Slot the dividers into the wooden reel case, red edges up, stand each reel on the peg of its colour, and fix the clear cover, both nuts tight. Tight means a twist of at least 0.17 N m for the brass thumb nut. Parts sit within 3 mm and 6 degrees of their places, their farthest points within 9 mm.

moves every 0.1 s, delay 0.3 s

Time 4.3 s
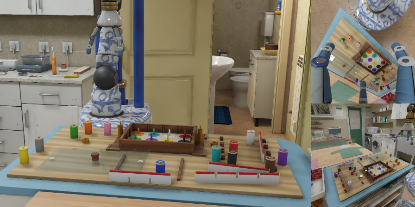C514 R454542614500600500600500502142t500418647i571541647m429541647e448497693

hold
B500502499
B501508497
B503515495
B504523493
B505531490
B507538487
B508543485
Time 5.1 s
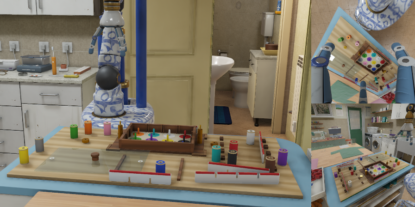C514 R458542613500600500600500501142t500418647i571541647m429541647e454498692

B509548484
B509552483
B510556482
B511557481
B511558481
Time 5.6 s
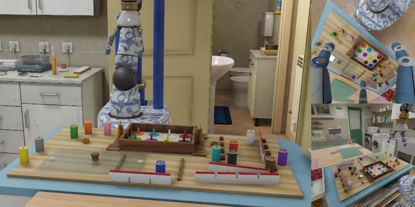C514 R477542609500600500600500496142t500418647i571541647m429541647e477497688

B510557481
B510556481
B510554482
B509550483
B508545485
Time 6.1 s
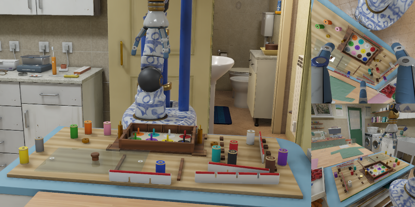C514 R499542602500600500599500489142t500418647i571541647m429541647e501497682

B507540487
B506534489
B505526491
B503518494
B502511496
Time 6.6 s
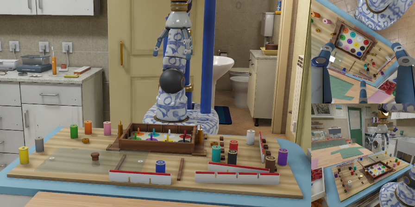C514 R518542595500600500599500484142t500418647i571541647m429541647e525497674

hold
hold
hold
hold
hold
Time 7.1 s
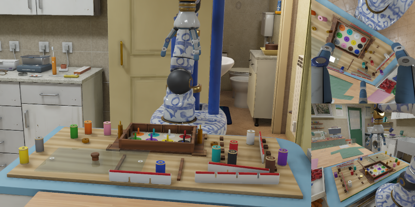C514 R523542593500600500598500482142t500418647i571541647m429541647e534497671

hold
R502503495500501500500t500502500i499499500m501499500
R504507488t500507500i494497500m506497500
R506511479499502500500t500512500i490494500m510494500
R508514474499503500500t500511500i490495500m510495500
R510515472499504500500t500509500i491495500m509495500
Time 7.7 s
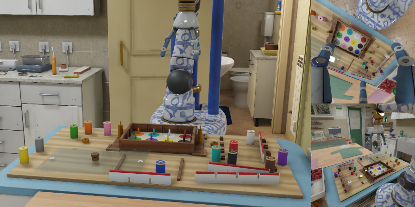C514 R524542592500600500598500482142t500419647i571541647m429541647e533497671

R510516471499504500500t500506500i491495500m509495500
R509516471499504499500t500505500i491494500m509494500
R509516471498504499500t500505500i491495500m509495500
R510516471498503500500t500506500i491495500m509495500
R510516472499503500500t500507500i491495500m509495500
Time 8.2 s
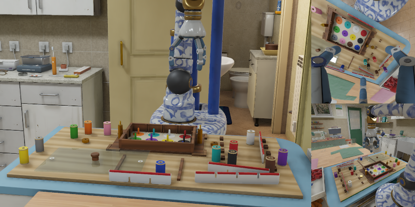C514 R528549579499600499597500476115t500434647i557533647m443533647e529496660

R509515471499504500500t500508500i490494500m509494500
R509515471498504500500t500508500i490494500m510494500
R510516472498503499500t500508500i490494500m510494500
R510516472498503499500t500508500i490494500m511494500
R509516471499504500500t500509500i489494500m511494500
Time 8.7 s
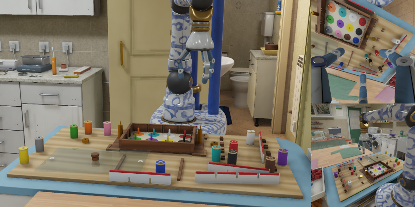C514 R533558563499600498595500470089t500443647i543525647m457525647e523497645

R509515471499504500500t500511500i489493500m511494500
R510516471498504500500t500512499i489493499m511493499
R510516471498503500500t500513499i489493499m512493499
R510516471499503499500t500513500i495497500m505497500
R509516471499504499500t500512500i495498500m505498500
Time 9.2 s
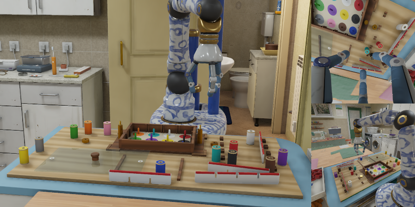C514 R537566548499600497593499464056t500456647i528516647m472516647e520501629

R509515472498504500500t500511500i497499500m503499500
R510515472498503500500t500503499i493496498m507496498
R509516471499503500500t500512494i481489490m519489490
R509517471499504499500t500503500i500500501m499500500
R510517471498504499500t500509497i491495495m509495495
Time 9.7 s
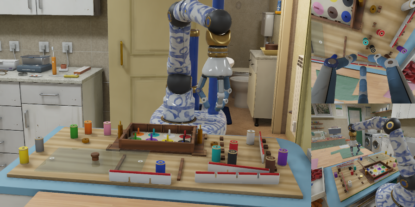C514 R542574533500600495591498458028t500475647i518511647m482511647e521509614

R509516472498503500500t500495504i510506505m490505505
R509517472499503500500t500498502
R509519473499504500500i508505504m492505504
R509521474498504500500
R508522474498503500500
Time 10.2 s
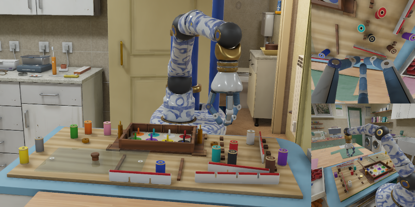C514 R547583518500600494588497452008t500484644i509505643m491505643e524520599

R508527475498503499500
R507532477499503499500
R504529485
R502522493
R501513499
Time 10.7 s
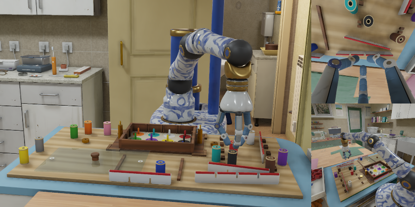C514 R552595504500600492585496447022t500481647i516510647m484510647e530536587

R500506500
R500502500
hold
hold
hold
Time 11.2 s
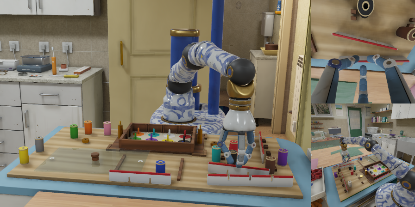C514 R553605500500600492584496446022t500481647i516510647m484510647e532543583

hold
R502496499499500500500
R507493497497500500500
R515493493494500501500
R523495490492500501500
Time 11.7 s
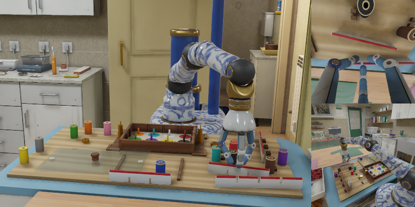C514 R553605500500600492584496446022t500481647i516510647m484510647e532543583

R526499488491500500500
R524502488491500500500
R517505491493500500500
R511506495495500500500
R505505498
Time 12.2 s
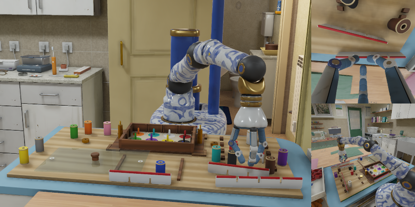C514 R562603495499598481584491447022t500481647i516510647m484510647e537542584

R502503499
hold
hold
hold
hold
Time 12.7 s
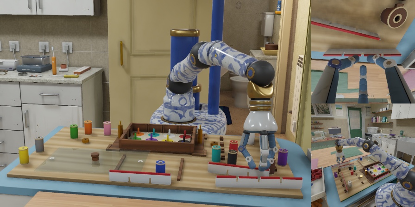C514 R567605492499597474584487447022t500481647i516510647m484510647e539542585

hold
R499502500502500500500
R499505500504500500500
R499510499505500500500
R499514499506500500500
R499515500505501500500
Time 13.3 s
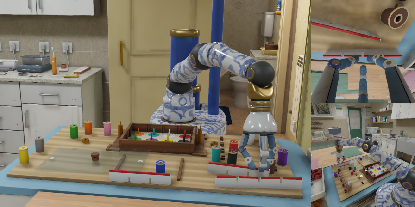C514 R567606492499597477584488447022t500481647i516510647m484510647e540545583

R500514501t500503500i497498500m502498500
R500509501500500500500t500505500i495497500m504497500
Rt500505500
R500501499t500505500i495497500m505497500
R500500500t500505500i495497500m505498500
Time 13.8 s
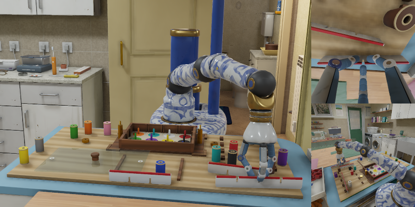C514 R567613493499599483584492446020t500482647i515509647m484509647e542553580

Rt500505500i495497500m505498500
Rt500505500i495497500m505497500
Rt500505500i494497499m501500499
Rt500506500
Rt500506496i490495494m511494494
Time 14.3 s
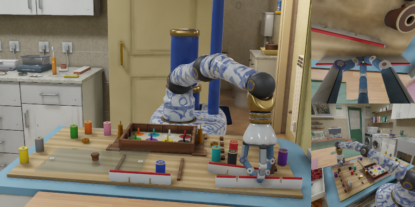C514 R567613493499598483584491446005t500490647i509505648m490506648e542553581

Rt500517488i476487481m526484482
R499499500t500527479i465480466m537478467
R499493501t500530476i463480461m539478462
R497485504t500529478i464480462
R489477513501500500500
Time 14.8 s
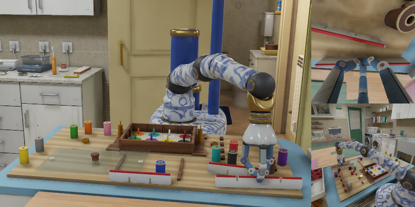C514 R567613493499598483584491446000t500493646i505502646m491505646e541553581

R480473524502501500500
R472475534502502499500
R467481541503502499500e465447531
R464487544
R463490544503501500500
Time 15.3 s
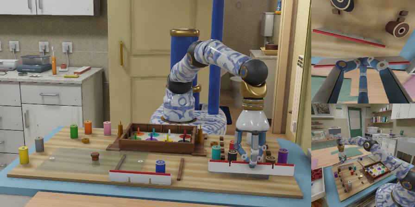C514 R561604499499599484583492445000t500494645i505502646m492505646e536541585

R463493544504502500500
R463496544504502500500
R463498544504502500500
R463498544504501500500
R463499544504501499500m537478463
